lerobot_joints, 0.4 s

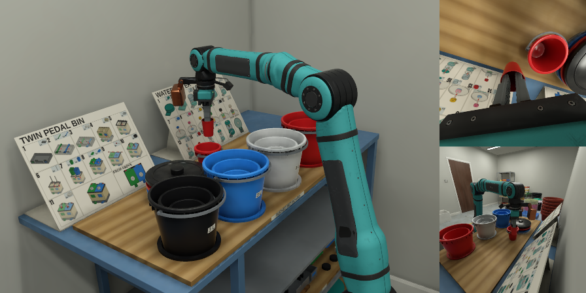R joints 17 13 80 0 87 -48, 759 -210 182, 0 0 -100, -52 86 0, 12. Camera -248 1043 722, 56 -74 -37, -80 -59 -4
{"j1.pos": 16.8, "j2.pos": 12.7, "j3.pos": 79.9, "j4.pos": 0.2, "j5.pos": 87.2, "j6.pos": -47.8, "grip.pos": 11}

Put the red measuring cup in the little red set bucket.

{"j1.pos": 12.4, "j2.pos": 6.5, "j3.pos": 86.5, "j4.pos": 0.2, "j5.pos": 86.8, "j6.pos": -13.4, "grip.pos": 13}
